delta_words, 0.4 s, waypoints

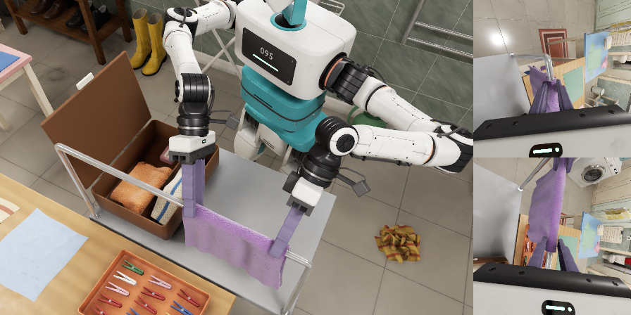R -68 702 393, 0 76 -65, -35 -60 -71, 30. L 112 703 306, -34 80 -50, -35 -60 -72, 22. Base. Camera 1066, 3 79 61, 100 -4 0

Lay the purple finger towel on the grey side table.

R up 1 away 1 close 4 L up 1 near 1 tipaway 0 close 2 B500500500
